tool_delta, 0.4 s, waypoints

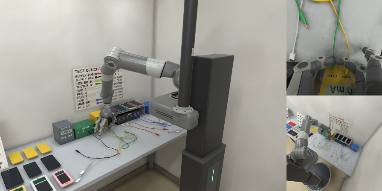R -256 689 1383, 0 100 0, -71 0 -71, 0, tips 0 -13 158, 30 95 176, 0 7 161, -30 95 176. Base. Camera 721, 0 30 96, 100 -1 0

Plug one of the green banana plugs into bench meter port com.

R495500499500500500500t500510494i500501499m500485490r500501500
